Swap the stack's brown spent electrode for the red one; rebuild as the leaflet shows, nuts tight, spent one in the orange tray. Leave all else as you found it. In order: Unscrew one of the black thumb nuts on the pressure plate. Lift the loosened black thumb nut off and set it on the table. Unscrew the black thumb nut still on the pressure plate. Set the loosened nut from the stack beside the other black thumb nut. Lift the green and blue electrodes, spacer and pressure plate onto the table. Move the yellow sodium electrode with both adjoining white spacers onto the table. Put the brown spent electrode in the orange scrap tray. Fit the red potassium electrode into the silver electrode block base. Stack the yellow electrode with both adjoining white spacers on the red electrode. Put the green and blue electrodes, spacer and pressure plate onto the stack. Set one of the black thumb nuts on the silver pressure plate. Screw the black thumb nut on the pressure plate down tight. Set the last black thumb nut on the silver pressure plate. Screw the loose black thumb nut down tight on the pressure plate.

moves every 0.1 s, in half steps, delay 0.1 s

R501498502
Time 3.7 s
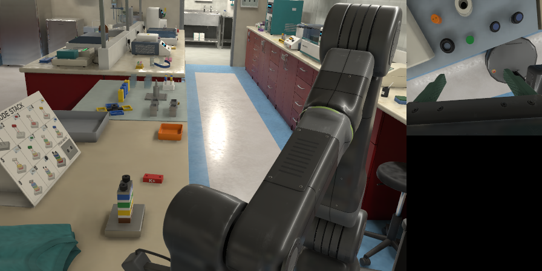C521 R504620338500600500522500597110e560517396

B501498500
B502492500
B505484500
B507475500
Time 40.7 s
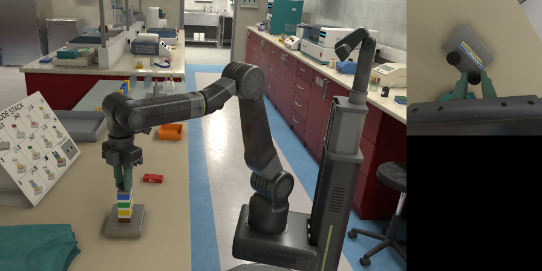C521 R450634481500600500589500455023e533562520

R501498502500388500500
R501498502498384501500
R501498502498384501500
R501498502500384500500
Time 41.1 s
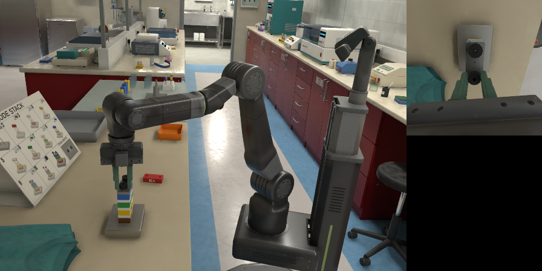C521 R450634481500600500593500538023e533562520

R501498502501382502500
R501498502501382502500
R501498502500384500500
R501498502500384500500
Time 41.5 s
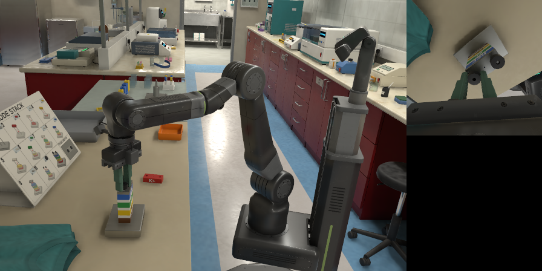C521 R450634480500600500530500596023e533562520

R501498502500382500500
R501498502500382500500
R501498502501384502500
R501498502501384502500
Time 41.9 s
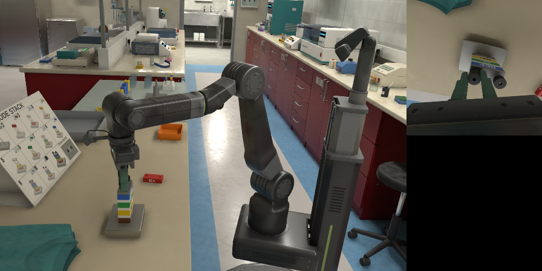C521 R450634480500600500445500584023e533562520

R501498502500382500500
R501498502500382500500
R501498502500384500500
R501498502500384500500
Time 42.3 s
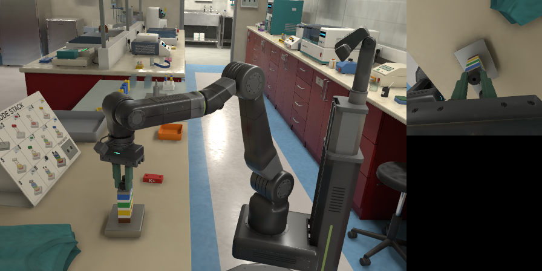C521 R450634480500600500401500511023e533562520

R501498502500382500500
R501500502500382500500
R501500502500382500500
R501500502500384500500
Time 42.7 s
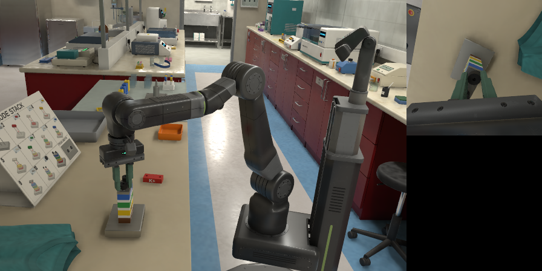C521 R450634480500600500429500430023e533562520

R501500502498384501500
R501500502498382501500
R501500502500382500500
R501500502501392502500
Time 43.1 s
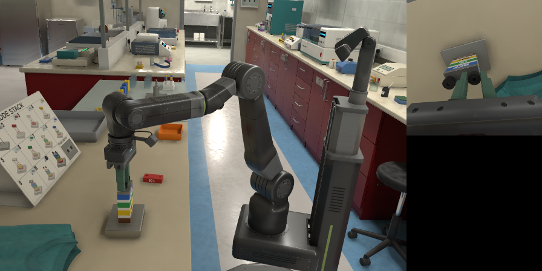C521 R450634481500600500509500400023e533562520

R501500502500432500500
R501500502500476500500
hold
hold
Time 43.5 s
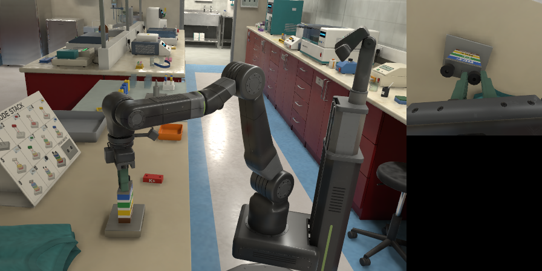C521 R450634481500600500539500408023e533562520

R501496502
R501492502
R501488502
R501486502
hold
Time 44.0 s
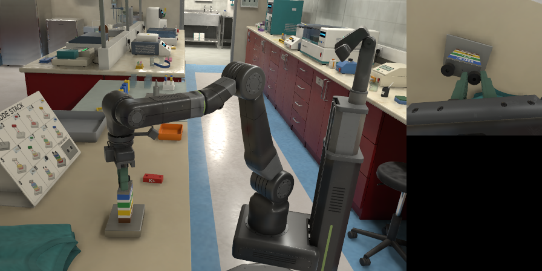C521 R450633481500600500538500408023e533562520

hold
hold
R503486501
R505474502498504501500
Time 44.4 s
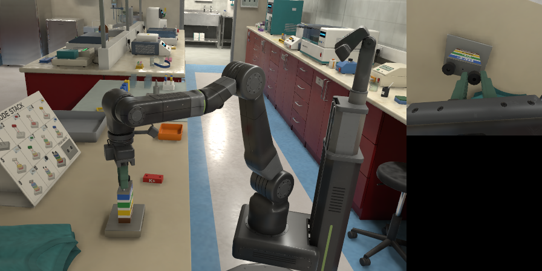C521 R450631481500600500538500408023e533562520

R522476510498528501500
R538488519500554500500
R553500523500576500500
R560512525500592500500
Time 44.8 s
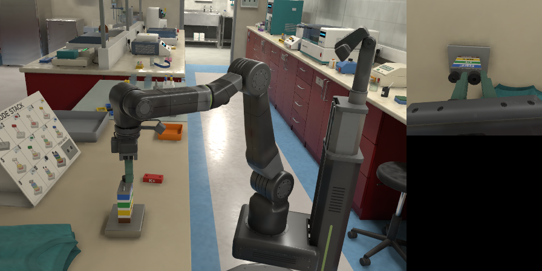C521 R457629484500600500503500400023e540559524

R560516525500598500500
R554516521499600498500
R546516517499600498500
R541518515500600500500
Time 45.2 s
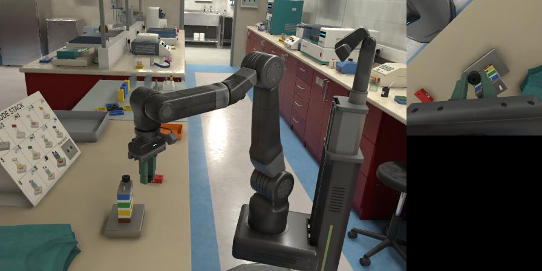C521 R469632488500600499434499425023e549555530

R538518512502600499500
R534516509499600498500
R532516508499600498500
R532518510500600500500
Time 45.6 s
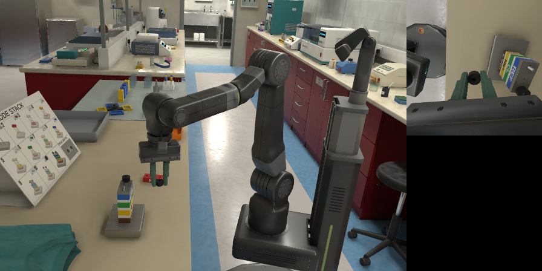C521 R476637490500600500400500491023e554554534

R532518508500600500500
R526516506500600500500
R520516502500598500500
R514518498500598500500
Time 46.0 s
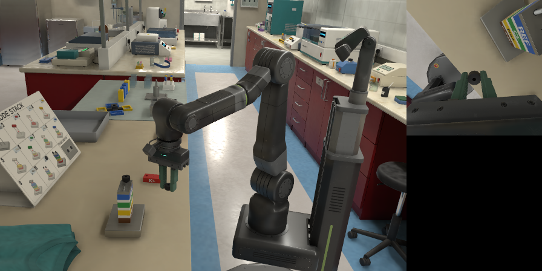C521 R482640491500600500421499561023e558553536

R508520494499600498500
R502528490497598499500
R501556491498582501500
R500584494500562500500
